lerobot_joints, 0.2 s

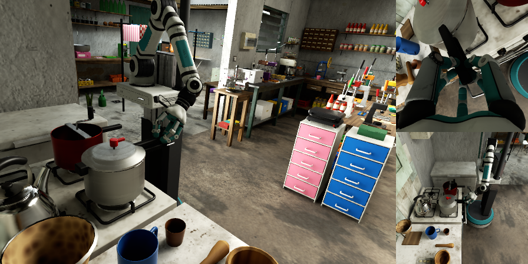R joints -79 31 112 -65 49 -51, 328 481 169, 69 0 -72, -72 0 -69, 23, tips 0 -21 144, 18 -4 144, 9 16 144, -9 16 144, -18 -4 143. Torso joints 814. Camera 904 1141 552, -72 -59 -37, -66 75 9
{"j1.pos": -78.8, "j2.pos": 31.0, "j3.pos": 112.5, "j4.pos": -64.8, "j5.pos": 48.7, "j6.pos": -51.0, "grip.pos": 14, "thumb_x.pos": 0.0, "thumb_y.pos": -20.8, "thumb_z.pos": 143.7, "index_x.pos": 18.3, "index_y.pos": -4.2, "index_z.pos": 144.3, "middle_x.pos": 9.0, "middle_y.pos": 16.4, "middle_z.pos": 144.1, "ring_x.pos": -8.9, "ring_y.pos": 16.0, "ring_z.pos": 144.3, "little_x.pos": -18.0, "little_y.pos": -4.2, "little_z.pos": 142.9, "t1.pos": 814.4}

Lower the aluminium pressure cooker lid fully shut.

{"j1.pos": -78.5, "j2.pos": 30.6, "j3.pos": 112.4, "j4.pos": -63.5, "j5.pos": 48.2, "j6.pos": -52.3, "grip.pos": 15, "thumb_x.pos": 0.0, "thumb_y.pos": -21.8, "thumb_z.pos": 143.7, "index_x.pos": 18.9, "index_y.pos": -5.2, "index_z.pos": 144.3, "middle_x.pos": 9.0, "middle_y.pos": 17.3, "middle_z.pos": 144.0, "ring_x.pos": -9.4, "ring_y.pos": 16.7, "ring_z.pos": 144.4, "little_x.pos": -19.0, "little_y.pos": -4.2, "little_z.pos": 142.9, "t1.pos": 814.3}
